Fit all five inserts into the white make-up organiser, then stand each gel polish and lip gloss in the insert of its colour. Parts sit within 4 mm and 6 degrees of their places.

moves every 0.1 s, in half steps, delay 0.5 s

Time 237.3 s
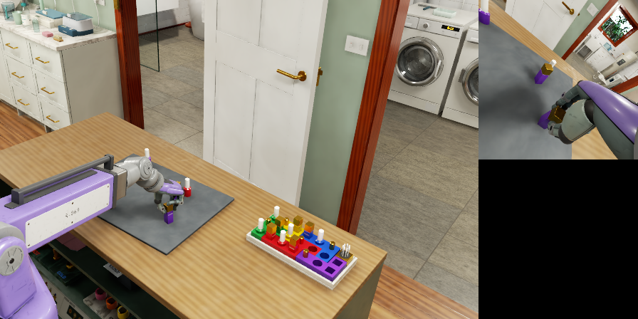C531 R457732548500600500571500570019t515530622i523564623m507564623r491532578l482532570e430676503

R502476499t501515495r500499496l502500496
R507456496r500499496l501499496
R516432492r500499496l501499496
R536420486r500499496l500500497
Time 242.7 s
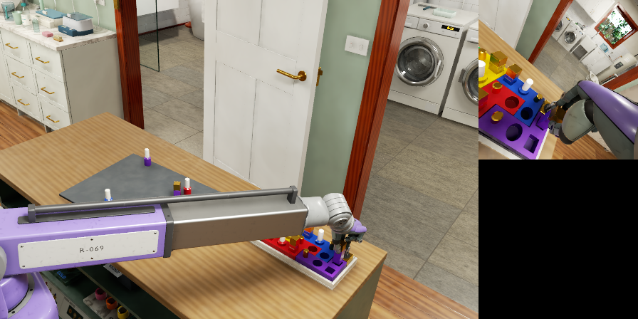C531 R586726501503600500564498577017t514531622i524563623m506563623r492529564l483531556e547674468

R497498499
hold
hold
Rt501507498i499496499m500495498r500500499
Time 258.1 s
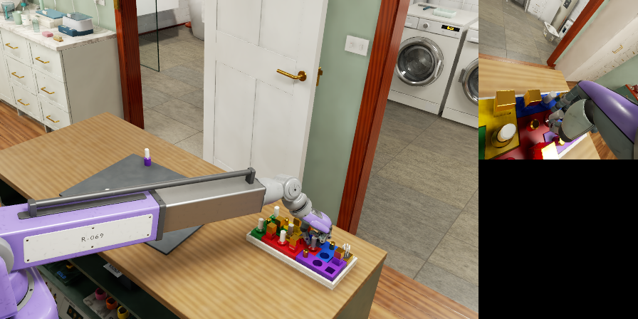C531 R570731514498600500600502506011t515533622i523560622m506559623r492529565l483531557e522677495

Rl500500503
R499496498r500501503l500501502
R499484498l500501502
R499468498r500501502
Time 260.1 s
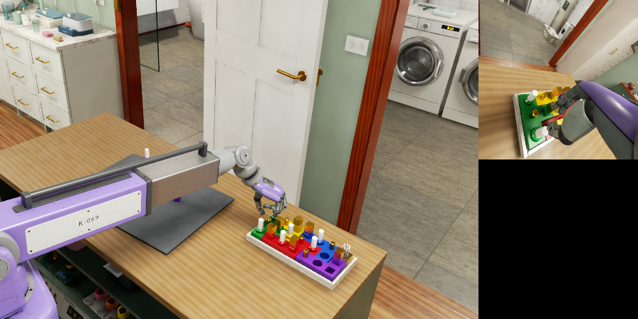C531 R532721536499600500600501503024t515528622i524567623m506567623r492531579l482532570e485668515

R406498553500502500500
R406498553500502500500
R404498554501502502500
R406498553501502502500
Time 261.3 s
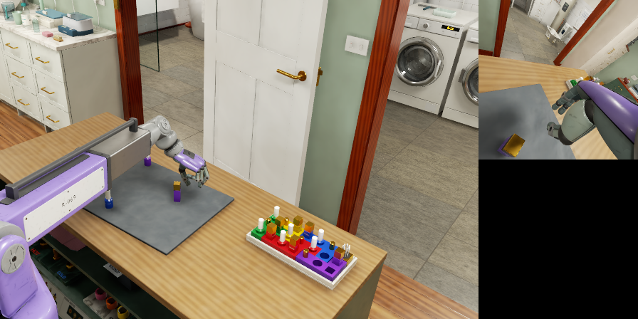C531 R471721572501600500600499498024t515528622i524567623m506567623r492531579l482532570e433668546

hold
hold
hold
hold
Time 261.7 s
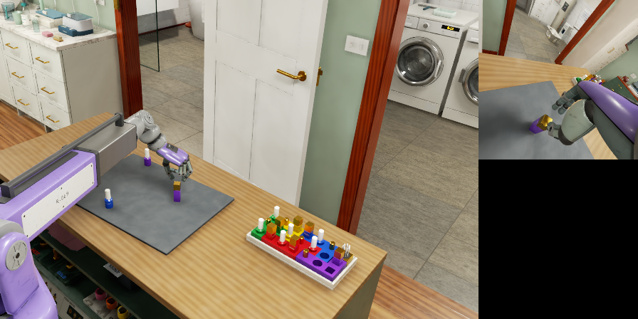C531 R461721578500600500600500497024t515528622i524567623m506567623r492531579l482532570e426668550

R503498498
hold
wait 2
R499510498500504500500t500497500i500503500m500503500
R499524498500508500500
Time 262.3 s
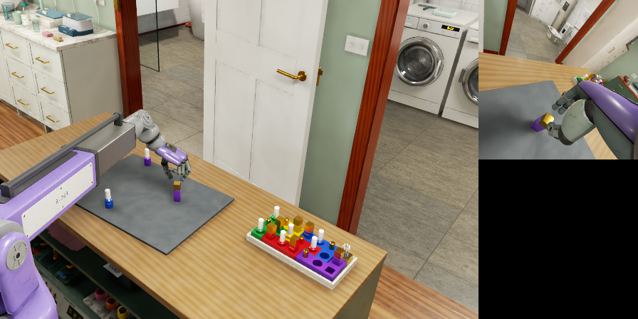C531 R461721578500600500600500497024t515528622i524567623m506567623r492531579l482532570e426668550

R499538498500508500500
R499544498500506500500
R501538497
R501524497
R501512497
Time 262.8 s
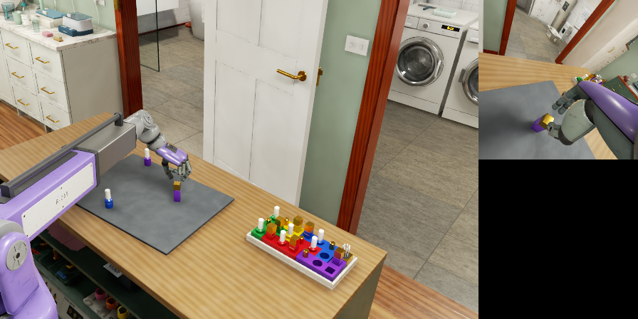C531 R461722578500600500600500495027t515526622i524568623m506569623r492531579l482532570e426670551

hold
hold
hold
Rt500505500i500496500m500497500
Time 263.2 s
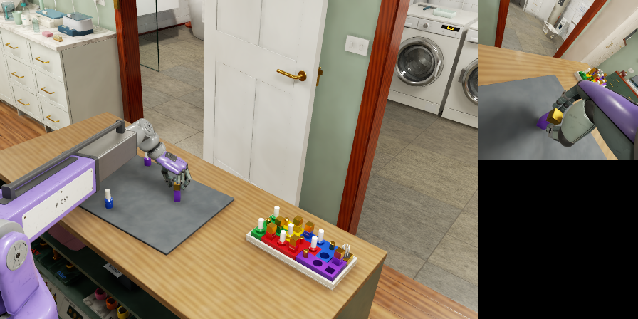C531 R461731578500600500600500492030t515525622i524570623m506570623r492531579l482532570e426677552

Rt500506500i500494500m500495500
Rt500506500i500494500
Rt500505500i500494499m500495500
Rt500500499i500498500m500495500
Rt500504499i500498500m500499500
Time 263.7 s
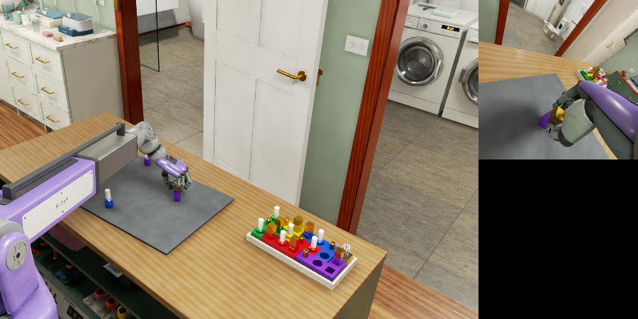C531 R461732578500600500600500492028t515526622i524569623m506569623r492531579l482532570e426677552

Rt501511496i499496499m500498498r500499497l500500498
Rt502517494i499493498m500496497r500499496l501499496
R501490497t502516494i499492498m500493497r500499496
R501474497i499491498r500499496l502499496
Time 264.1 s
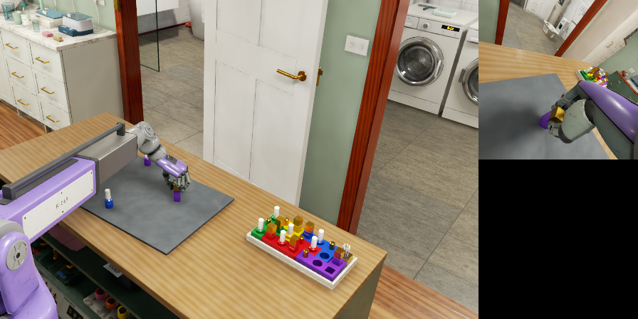C531 R461732578500600500600500492020t515529623i524563623m506564623r492531579l482532570e426677552

R509452492500502500500t501514495r500499496l501499496
R521430481500504500500r500499496l501499496
R539420469500506500500r500499496l501499496
R558428454500510500500r500499496l501500496
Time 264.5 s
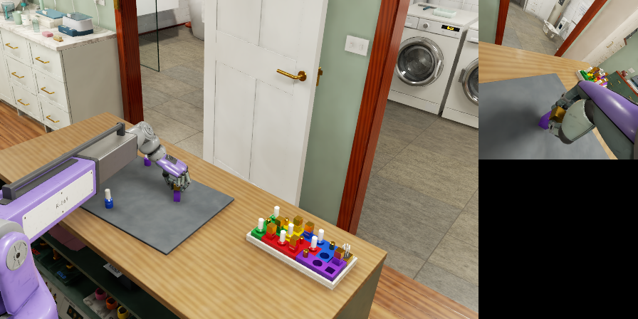C531 R461731578500600500600500492017t515532621i524564623m506565622r492530575l483532567e426677552

R576444445500512500500r500499496
R585460436500512500500t502514495r500499496l500500498
R590476433499514498500
R590486433499514498500r500500497l500501499
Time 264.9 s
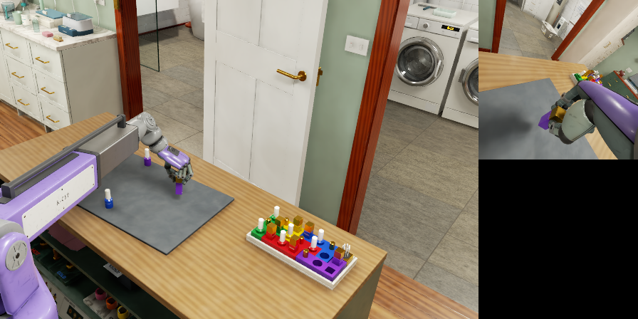C531 R465719574500600500599500489017t515532621i524563623m506565622r492529571l484530562e430666549

R592494432500514500500
R593496431502514499500
R592498432501514497500r500500497
R592498432499514498500
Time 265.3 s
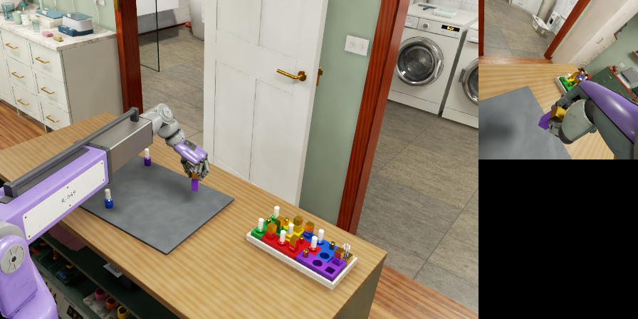C531 R482710562500600500598500480017t515532621i524563623m506565622r492528567l484530558e445659540

R592498432499514498500
R592498432500514500500
R590498433500514500500
R590498433499514498500
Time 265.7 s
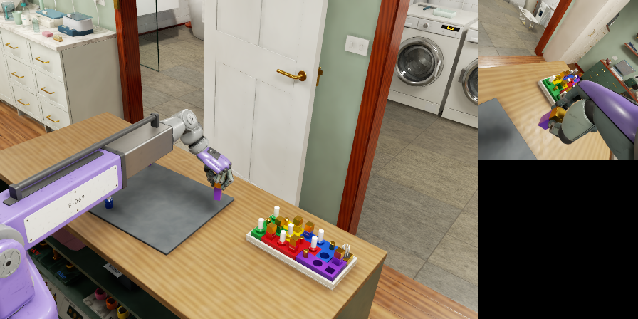C531 R502710548500600500596500471017t515532621i524563623m506565622r492528565l484531557e461658531

R590498430499514498500
R590498430499514498500
R592496432500516500500
R592496432502516499500
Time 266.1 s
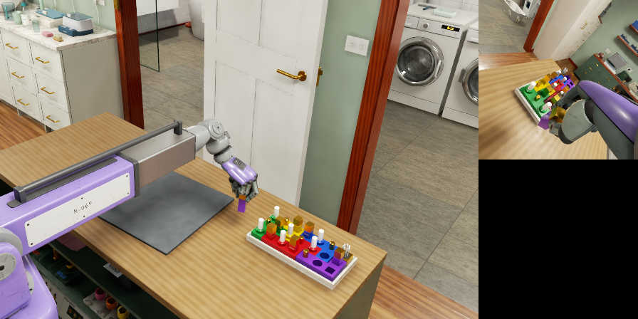C531 R521710534499600500592501461017t515532621i524563623m506565622r492528565l483531557e478658522

R592498432501514497500
R590498430499514498500
R592498432499514498500
R592498432499514498500
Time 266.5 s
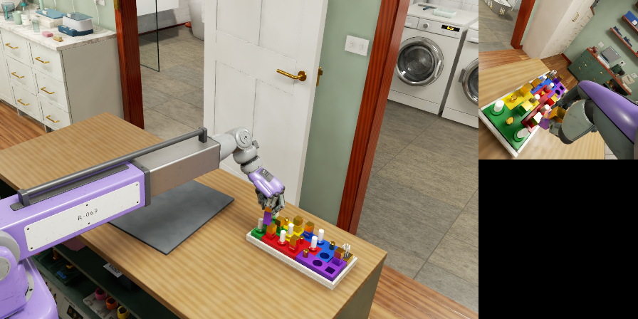C531 R540710520499600500587501451017t515532621i524563623m506565622r492528565l483531557e496658513

R585498436499512498500
R578496441500512500500
R563496451500510500500t503514496i498491498r499501498
R542498465499508498500
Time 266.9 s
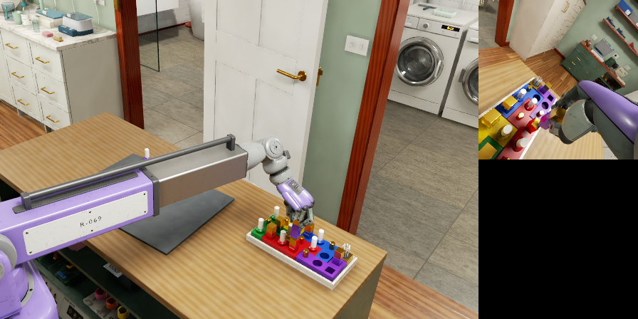C531 R560710506500600500582500442017t515532621i524563623m506565622r492528565l483531557e515658504

R521498481
hold
hold
R499498498
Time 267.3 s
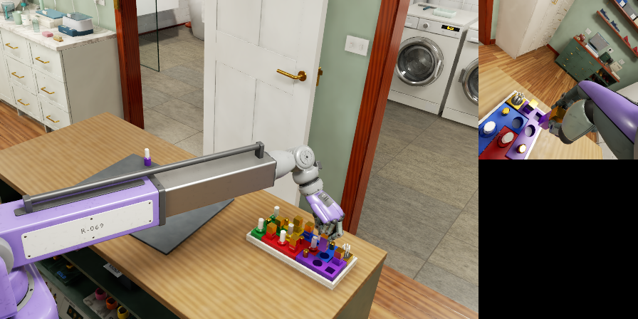C531 R577710494499600500577501436017t515532622i524563623m506565622r492528564l483531557e532658496

hold
hold
hold
R497498499
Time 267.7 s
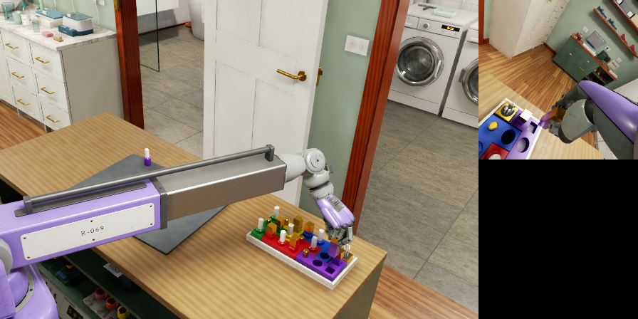C531 R579710492500600499576500434017t516531622i523563623m506564622r492529564l483531557e534659495

R496498501t501514495
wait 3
R501510497502498499500
R502526499504496499500
R502546499
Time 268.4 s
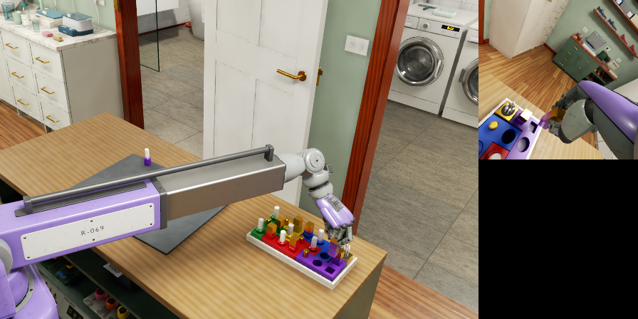C531 R579710492500600499576500434017t516531622i523563623m506564622r492529564l483531557e534659495

R502556499
R499556498
R499546498
R499538498
R499532498
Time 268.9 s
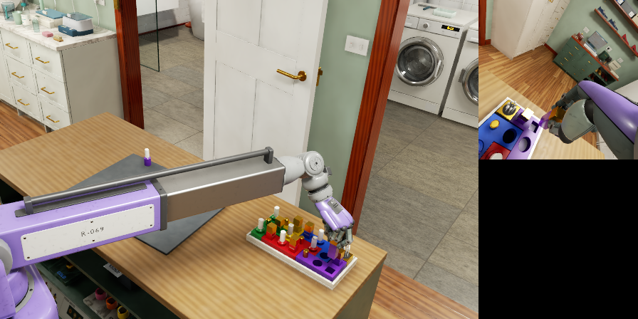C531 R579714492500600501577501436017t516531622i523563623m506564622r492529564l483531557e534663494

R499526498
R497520499
R497512499
R499502498t500514495i499491498
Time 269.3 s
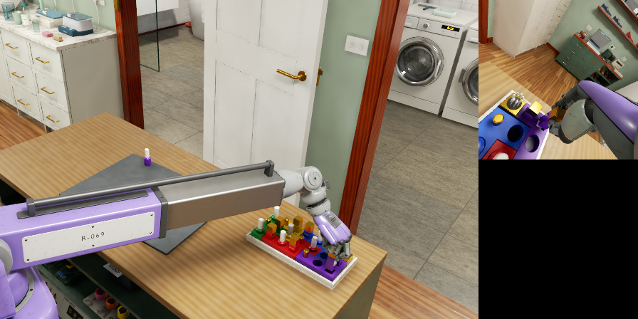C531 R580725492500600501577501436017t516531622i523563623m506564622r492529564l483531557e534673494

hold
hold
hold
Rt501507498i500496499m500497499r500500499l500499500
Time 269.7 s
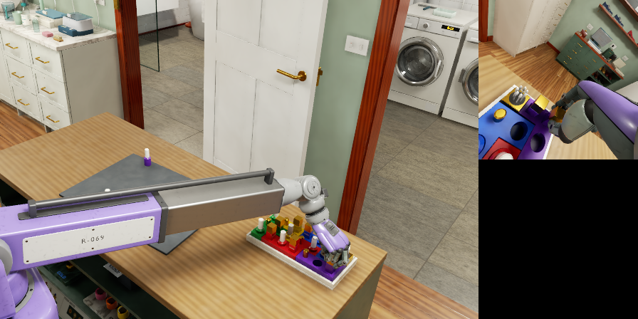C531 R580731493500600501577501436017t516531622i523563623m506564622r492529564l483531557e534677494

Rt501500500i500501500m500499500r500500501l499500500
Rt500499500m500501500r499500500l501500500
Rr500500499l501500500
Rt500500499i500501500m500501500r500500499
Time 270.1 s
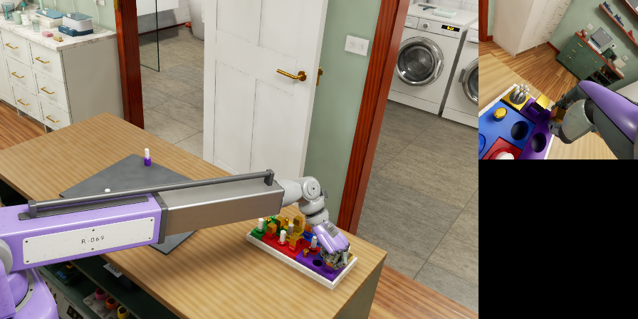C531 R580731492500600501577501436017t515531622i524563623m506564622r492529564l483531557e534677494

Rt500499500m500501500
Rt500495500i500505500m500505500r500500501l500500501
Rm500505500r500501505l500500502
Rt500497500m500503500r500501505l500501507
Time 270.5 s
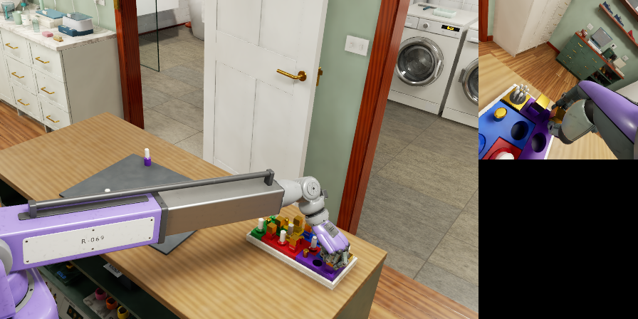C531 R580731493500600501577501436021t515529622i524564623m506565623r492528565l483531556e534677494

Rl500501511
R499490498r499501504l500500506
R499476498l500500503
R499458498r500501503l500501502
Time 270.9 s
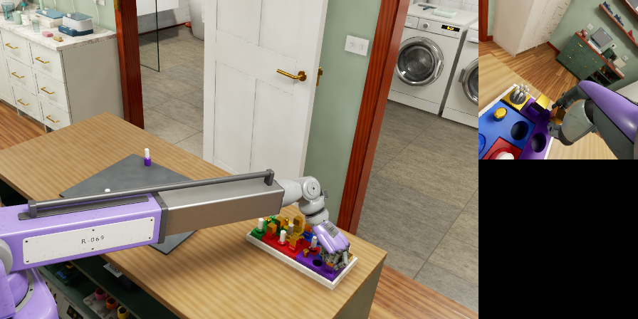C531 R580731493500600501577501436029t515525622i524569623m507570623r492529566l483531557e534677494

R497444499r500501503l500501502
R487446509502496499500r500501503l500501502
R467460527502488499500r500501503l500501502
R446480545499482498500l500500504
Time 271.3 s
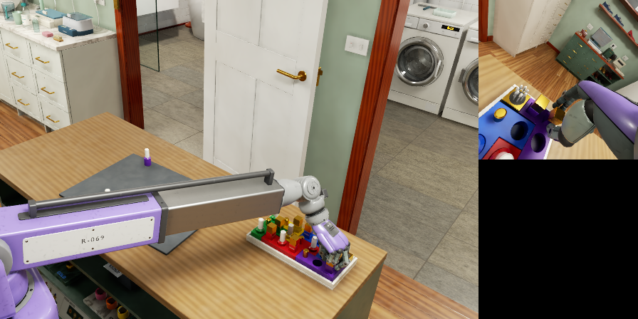C531 R580729493500600501577501436030t515525622i524570623m507570623r492530573l482531565e534675494

R429490564499476498500
R421496572500472500500
R416498573500470500500
R416498573500470500500
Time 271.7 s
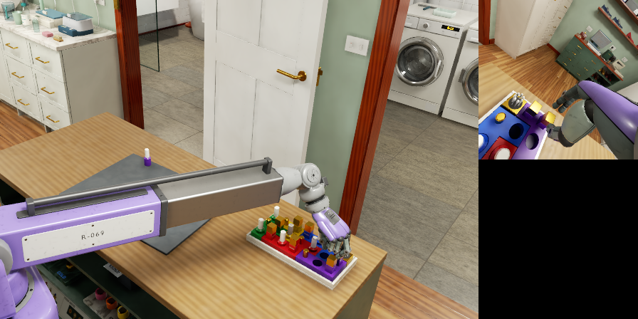C531 R577719495501600502579501439030t515525622i524570623m507570623r492531576l482532567e530667495

R415498574500470500500
R417496574501470502500
R416498575501470502500
R417498574501472502500
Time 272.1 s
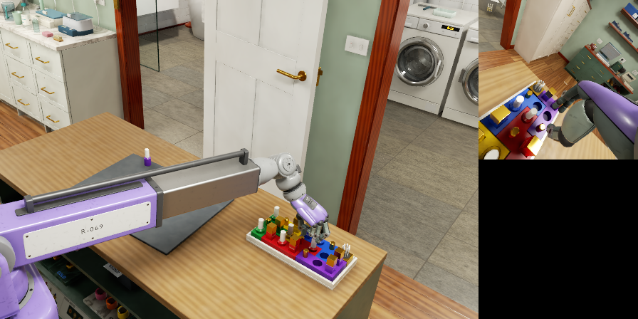C531 R561718510501600501589499455030t515525622i524570623m507570623r492532578l482532570e514666503

R416498573500472500500
R415496574500470500500
R416496573501470502500
R416498573501470502500
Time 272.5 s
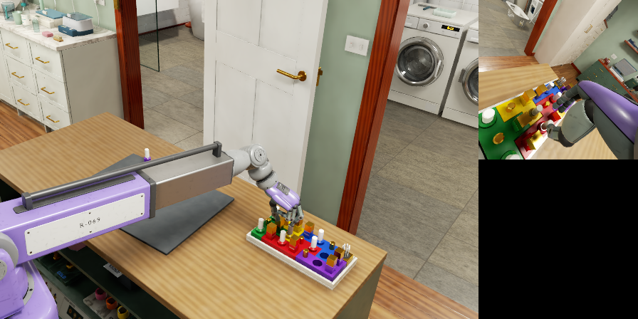C531 R543718526501600501597499475030t515525622i524570623m507570623r492532578l482532570e497666511

R417498574503470501500
R419498573502470499500
R417496574500472500500
R416496573501472502500
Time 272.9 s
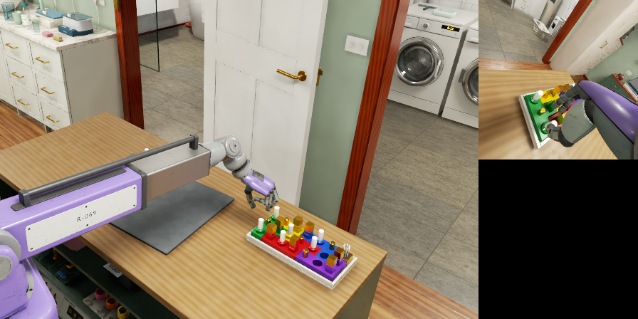C531 R526718542501600500600499496030t515525622i524570623m507570623r492532578l482532570e481666519

R416498573501470502500
R418498571501470502500
R419498573501470502500
R417496574501470502500
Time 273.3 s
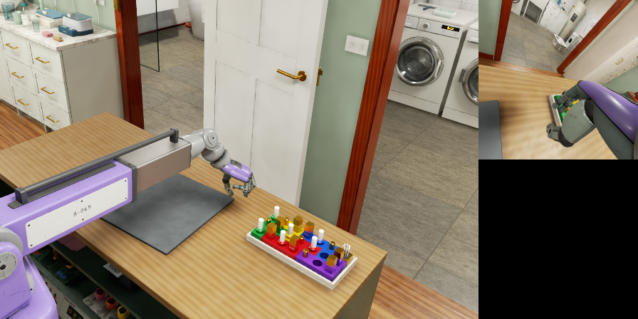C531 R508718558501600500598499518030t515525622i524570623m507570623r492532578l482532570e467666528

R417496574500470500500
R416496573500470500500
R418496571503470501500
R417496574503472501500
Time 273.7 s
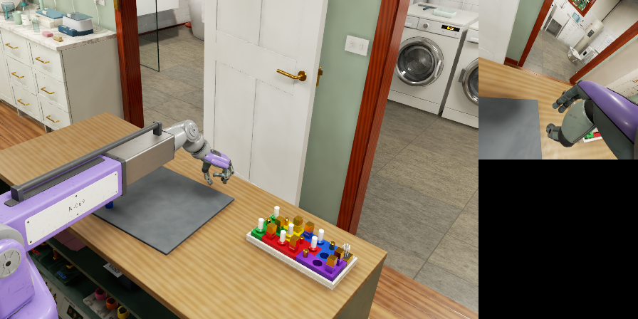C531 R491718574500600500592499538030t515525622i524570623m507570623r492532578l482532570e455666537

R417496574501472502500
R417498574501470502500
R418496571501470502500
R418496571501470502500
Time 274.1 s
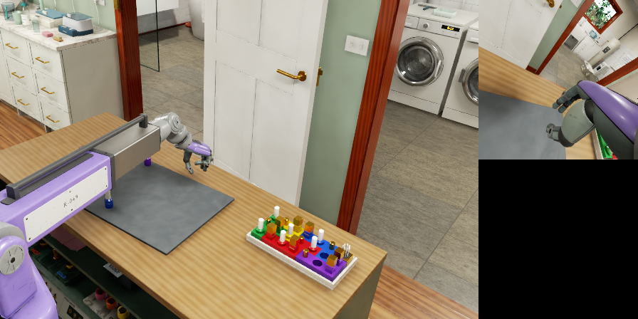C531 R473718590501600500582499557030t515525622i524570623m507570623r492532578l482532570e443666547

R417496574501470502500
R417498574502470499500
R419496573502470499500
R421498569501472502500
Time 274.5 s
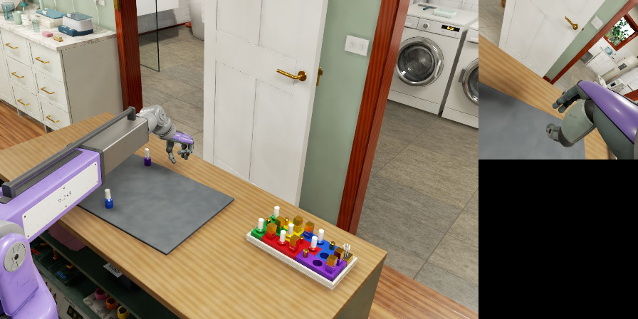C531 R456718606500600500568500573030t515525622i524570623m507570623r492532578l482532570e432665558

R430498564501476502500
R444502549501480502500
R465508530501486502500
R484508513
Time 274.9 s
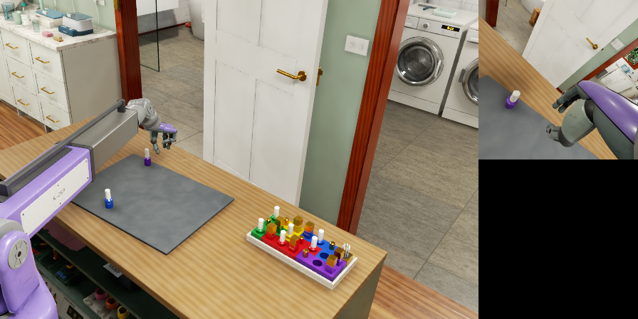C531 R438718622501600500550499586030t515525622i524570623m507570623r492532578l482532570e422665571

R494502502
R499498498
hold
hold
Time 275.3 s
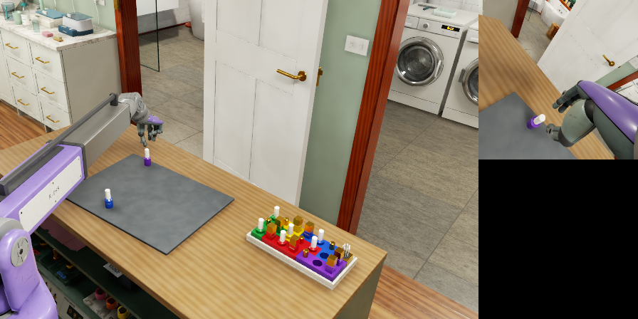C531 R426719633500600500537500593030t515525622i524570623m507570623r492532578l482532570e416666580

hold
hold
R502496496
hold
hold
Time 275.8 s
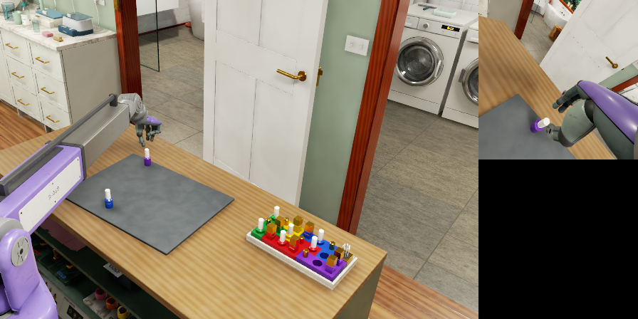C531 R425719634500600501537500593030t515525622i524570623m507570623r492532578l482532570e415667581

hold
R498506497
R498516497500498500500
R498532497
R498542497
R498542497
R499534498
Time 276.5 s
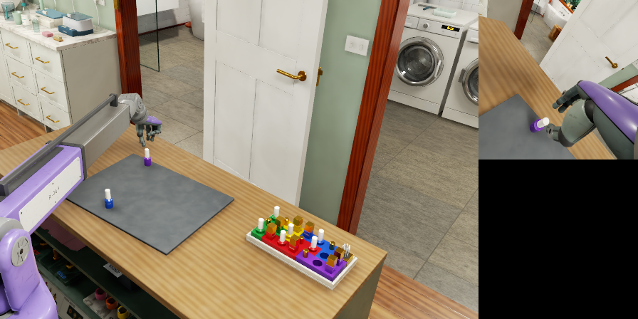C531 R426720633500600501537500593030t515525622i524570623m507570623r492532578l482532570e415668581

R501524497
R501516497
R501506497
hold
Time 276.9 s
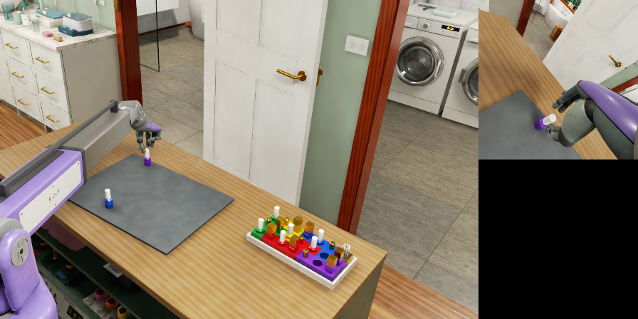C531 R425728633500600500536500593030t515525622i524570623m507570623r492532578l482532570e415675581

hold
Rt500502500i500498500m500499500
Rt500505500i500495500m500495500
Rt500505500i500495500
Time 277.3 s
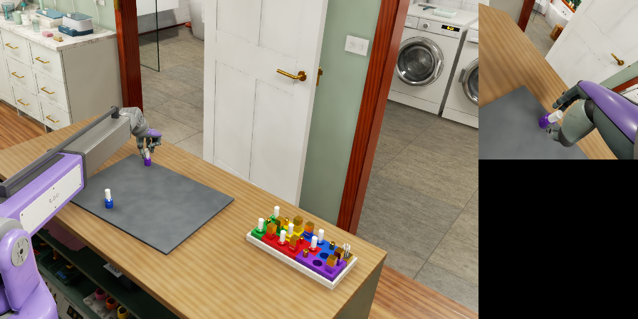C531 R425732633500600500536500593030t515525622i524570623m507570623r492532578l482532570e415678581

Rt500505500i500494500m500495500
Rt500505500i500494499m500495500
Rt500504500i500495499m500495500
Rt500504500i500497499m500495500
Rt500504500i500499500m500495500
Rt500499500m500495500
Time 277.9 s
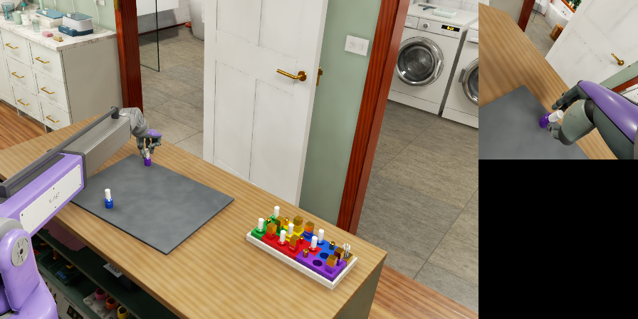C531 R425732633500600500536500593021t515529622i524565623m507566623r492532578l482532570e415678581

Rt500499500m499500500
Ri500497499m500501499
Ri500496499
hold
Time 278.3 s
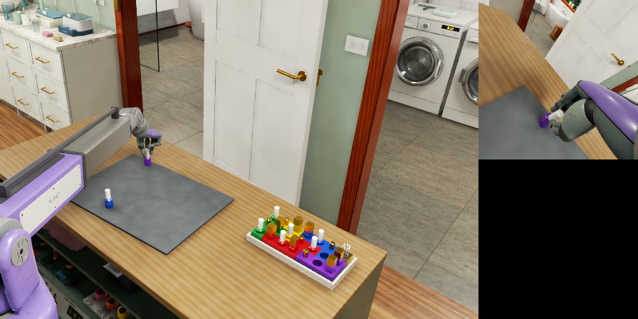C531 R425732633500600500536500593011t515534622i524560622m507560623r492532578l482532570e415678581

Rt500507498i499502501m500497500
Rt501512496i499501500m499495499r500499496l501499497
Rt501508497m499497499l502499496
R499496498t501507498i499496499m500496498r500499496
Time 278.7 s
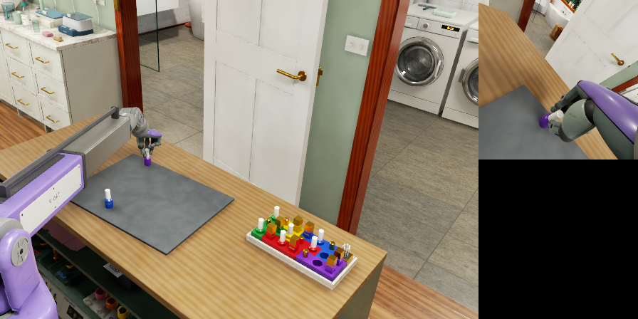C531 R425732633500600500536500593012t515532623i524558622m506559623r492532578l482532570e415678581

R501484497t500508498i499495499m500495498r500499496l502500496
R504466495t500509497m500494498r500499496l501499496
R513440487i499495499r500499496l501499496
R522424476499502498500t500511496i499494498m500493497r500499496l501500496
